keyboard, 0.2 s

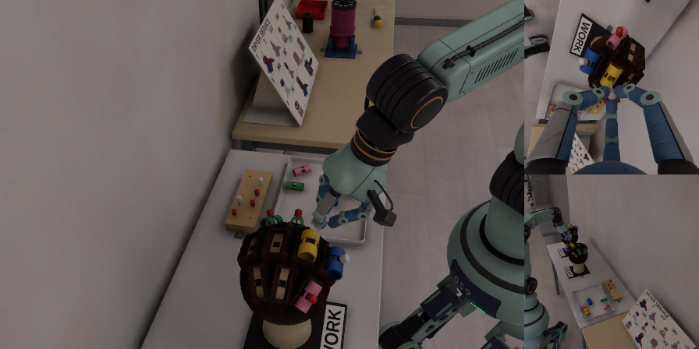R 74 548 520, -35 93 7, -91 -36 21, 8, tips 0 -11 146, 11 6 146, -10 6 145. Base. Camera 867, -4 65 75, 100 5 0

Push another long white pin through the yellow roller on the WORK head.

> a2 f4 w2 j1 x8
